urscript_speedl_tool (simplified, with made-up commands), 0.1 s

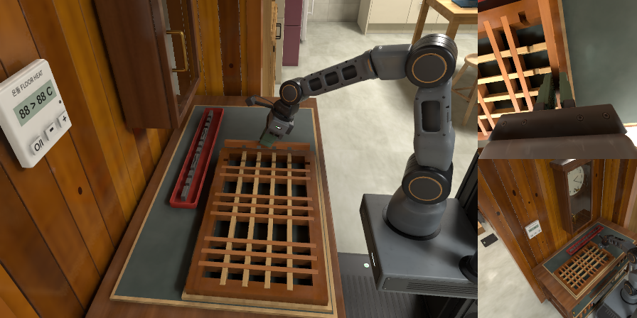R 66 618 906, -42 91 5, 12 0 99, 11. Camera 1488, -2 61 80, 100 3 0

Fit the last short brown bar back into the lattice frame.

speedl(in_tool([-0.016, -0.119, 0.032, 0.00, 0.00, 0.00]), a=5)
rq_move(255)
